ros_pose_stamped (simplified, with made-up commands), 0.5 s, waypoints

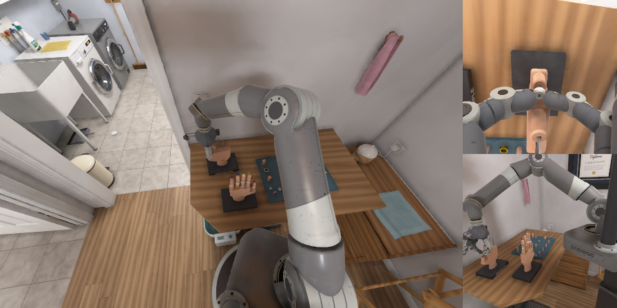R 478 480 159, 2 1 -100, 85 53 2, 7, tips 0 -17 158, 30 105 172, 0 14 160, -30 109 170. Base. Head 20 54. Camera 9 182 879, 55 20 -81, 34 -94 0
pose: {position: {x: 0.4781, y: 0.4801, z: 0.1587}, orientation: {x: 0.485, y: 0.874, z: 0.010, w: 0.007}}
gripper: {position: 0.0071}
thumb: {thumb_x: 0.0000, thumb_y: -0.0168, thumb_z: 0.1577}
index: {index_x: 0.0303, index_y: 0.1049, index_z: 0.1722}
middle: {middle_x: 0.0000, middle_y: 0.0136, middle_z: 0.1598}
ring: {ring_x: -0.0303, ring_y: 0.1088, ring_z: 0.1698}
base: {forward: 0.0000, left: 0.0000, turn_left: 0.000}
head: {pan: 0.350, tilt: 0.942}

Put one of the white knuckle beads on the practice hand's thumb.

pose: {position: {x: 0.4788, y: 0.4801, z: 0.1439}, orientation: {x: 0.486, y: 0.874, z: 0.010, w: 0.007}}
gripper: {position: 0.0000}
thumb: {thumb_x: 0.0000, thumb_y: -0.0143, thumb_z: 0.1567}
index: {index_x: 0.0303, index_y: 0.1108, index_z: 0.1677}
middle: {middle_x: 0.0000, middle_y: 0.0093, middle_z: 0.1577}
ring: {ring_x: -0.0303, ring_y: 0.1109, ring_z: 0.1687}
